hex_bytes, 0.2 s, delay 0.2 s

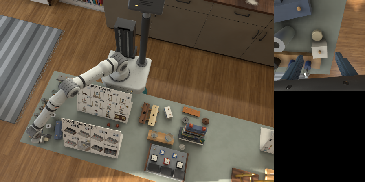R -664 1606 325, -20 98 2, -10 1 -100, 69. Base. Camera 2474, 2 92 40, 100 -3 0

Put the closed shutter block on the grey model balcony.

800800800800800800603800800800
